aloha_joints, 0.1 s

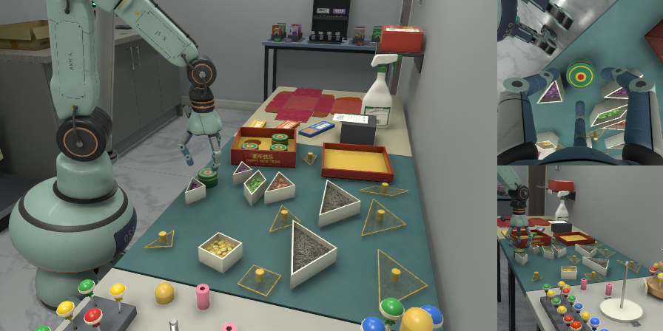R joints -15 -11 136 -4 44 6, 261 71 74, 0 1 -100, 98 19 1, 71, tips 0 -44 146, 38 22 146, -38 22 147. Torso joints 167. Base. Camera 492 -881 537, -10 89 -44, 99 12 0
[-0.258, -0.189, 2.370, -0.062, 0.769, 0.112, 0.50, 0.000, -0.044, 0.146, 0.038, 0.022, 0.146, -0.038, 0.022, 0.147, 0.167, 0.000, 0.000, 0.000]

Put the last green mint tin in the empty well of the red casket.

[-0.261, -0.177, 2.372, -0.065, 0.756, 0.118, 0.50, 0.000, -0.044, 0.146, 0.038, 0.022, 0.146, -0.038, 0.022, 0.147, 0.167, 0.000, 0.000, 0.000]
